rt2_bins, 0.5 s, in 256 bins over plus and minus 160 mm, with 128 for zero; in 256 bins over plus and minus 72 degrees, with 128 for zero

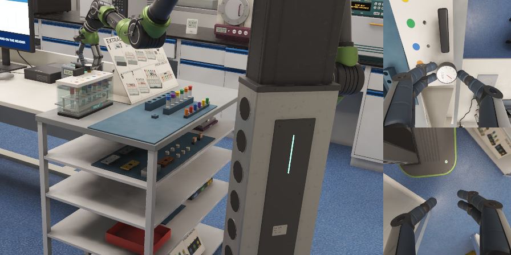R 151 -223 713, 0 0 -100, 100 0 0, 39, tips 0 -29 145, 12 28 147, -12 28 147. L 703 440 1028, 0 0 -100, 77 64 1, 38, tips 0 28 145, 12 -28 147, -12 -26 147. Base. Camera -1176 650 1435, 89 -32 -33, -31 -95 7

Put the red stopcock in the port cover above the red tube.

0 128 128 128 128 128 128 175 128 128 128 128 128 128 128 128 128 128 128 138 128 128 128 168 128 129 128 128 128 128 128 126 128 128 128 128
